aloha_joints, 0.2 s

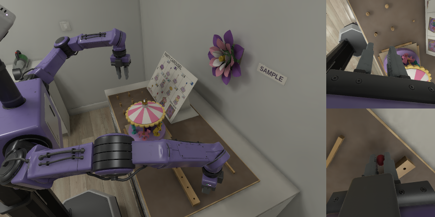R joints 121 32 14 65 -14 -70 59, 599 -427 44, 1 0 -100, -68 -73 -1, 17. L joints 117 51 83 98 -26 -127 -30, 492 228 253, 0 0 -100, 84 -55 0, 30. Torso joints 741. Camera 280 -686 755, 35 70 -63, 89 -45 -1
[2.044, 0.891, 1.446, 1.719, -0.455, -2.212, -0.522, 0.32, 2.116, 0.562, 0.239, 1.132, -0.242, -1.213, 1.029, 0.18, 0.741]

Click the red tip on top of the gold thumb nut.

[2.044, 0.893, 1.446, 1.720, -0.456, -2.212, -0.523, 0.32, 2.248, 0.516, 0.230, 1.241, -0.226, -1.270, 1.095, 0.00, 0.741]
